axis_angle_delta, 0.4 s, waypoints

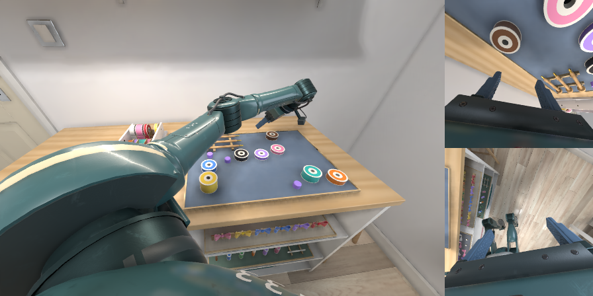R 379 -295 1107, 0 0 -100, 0 -100 0, 110. L 628 396 871, -1 60 -80, -100 -2 0, 72. Base. Head 49 37. Camera 87 65 1184, 53 60 -60, 75 -66 0

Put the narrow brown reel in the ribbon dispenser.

left position: 4.2 -4.0 -2.2; rotation: 0.81 -0.09 -0.59 12.2
base: 0.0 0.0 0.0
